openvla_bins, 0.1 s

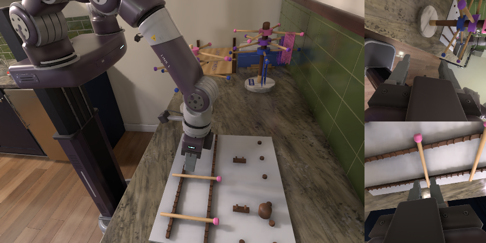R 24 117 583, -8 79 61, -21 59 -78, 23. L -103 -329 1029, 35 91 -24, -6 -23 -97, 66. Base. Camera 508, -11 -82 -57

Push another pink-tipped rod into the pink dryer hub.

128 128 128 128 128 128 62 128 128 128 128 128 128 179 128 128 128
